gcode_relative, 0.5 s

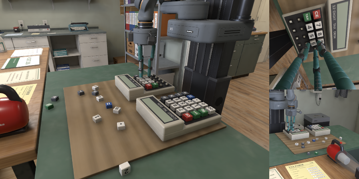R 328 29 68, 0 0 -100, 86 51 1, 32. Camera 663 676 328, -37 -83 -43, -91 41 0

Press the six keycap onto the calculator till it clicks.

G91 G1 X0.6 Y0.9 Z2.7 A0.0 B0.0 C0.0 S0.0
